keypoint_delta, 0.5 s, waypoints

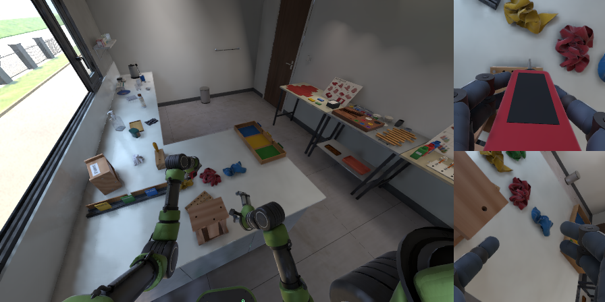R 48 663 345, -30 54 79, 33 -71 62, 67, tips 0 -43 146, 12 41 146, -12 41 147. L -199 699 546, -15 96 24, 72 -6 70, 35, tips 0 27 144, 12 -26 146, -12 -25 146. Base. Head -6 43. Camera 1838, 0 69 73, 100 0 0

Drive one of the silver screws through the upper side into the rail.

R501500500498503497502497503t500500500i500500500m500500500 L501499499489501491511499512t500466486i500531486m500531486 B495541502
